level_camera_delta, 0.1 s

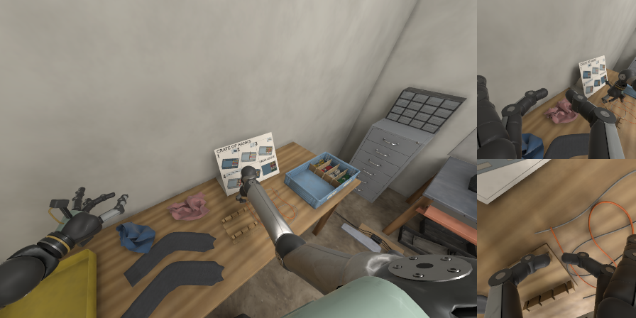R 54 762 538, 2 100 5, 100 -3 8, 15, tips 0 -18 129, 23 103 129, 0 15 131, -23 102 129. L -389 419 309, 17 21 96, 99 0 -17, 28, tips 0 24 145, 23 -103 129, 0 -22 147, -23 -102 129. Base. Camera 817, 0 64 77, 100 0 0

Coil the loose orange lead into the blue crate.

R500506502500502500501t500500500i500499501m500501500r500500500 L500500500t500500500i500500500m500500500r500500500 B500500500
